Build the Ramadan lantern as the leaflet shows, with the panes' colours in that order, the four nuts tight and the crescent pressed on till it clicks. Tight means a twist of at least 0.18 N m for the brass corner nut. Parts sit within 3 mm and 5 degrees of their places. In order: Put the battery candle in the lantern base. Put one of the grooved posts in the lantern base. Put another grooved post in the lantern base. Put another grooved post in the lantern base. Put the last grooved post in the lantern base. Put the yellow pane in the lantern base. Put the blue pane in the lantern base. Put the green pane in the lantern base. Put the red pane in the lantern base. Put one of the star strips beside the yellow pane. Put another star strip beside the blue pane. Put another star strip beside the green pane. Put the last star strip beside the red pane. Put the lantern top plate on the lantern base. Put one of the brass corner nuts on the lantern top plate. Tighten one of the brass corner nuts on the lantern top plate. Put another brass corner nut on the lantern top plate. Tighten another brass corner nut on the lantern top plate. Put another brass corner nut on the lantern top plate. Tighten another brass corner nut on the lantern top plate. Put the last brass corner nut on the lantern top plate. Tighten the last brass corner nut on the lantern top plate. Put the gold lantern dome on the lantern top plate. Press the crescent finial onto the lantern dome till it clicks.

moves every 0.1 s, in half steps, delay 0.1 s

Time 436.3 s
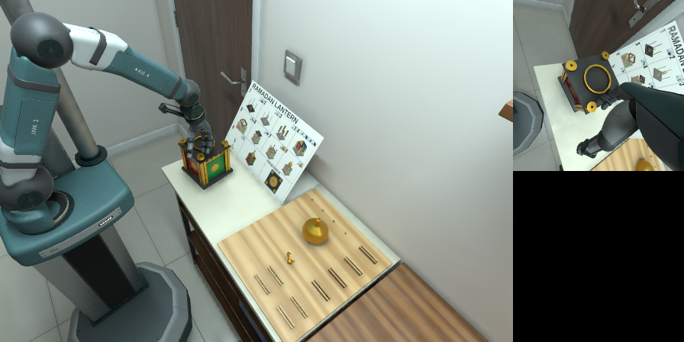C547 R461686439488587452535549580080t515499624i524594625m506594625e406571394

R498492493483452517500
R498496496491474511500
hold
hold
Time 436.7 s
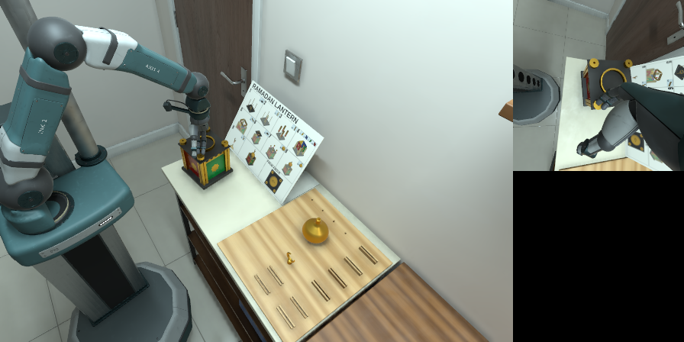C547 R461684437496580440505560580080t515499624i524594625m506594625e410575398

hold
R500514497
R498524496500504500500
R494520498500524500500
R489514498500548500500
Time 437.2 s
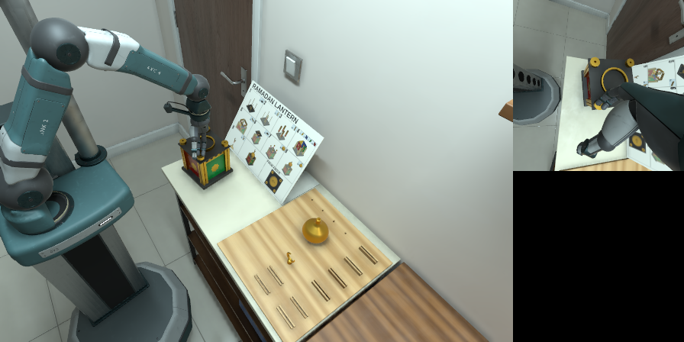C547 R461686438495580440506560580078t515499624i523591626m506593625e410575399

R484514500499580502500i501506499m501502500
R480512504499604502500i501508499
R479510509497616503500i501509499m500504501
R481510513497618503500i501511499m500505501
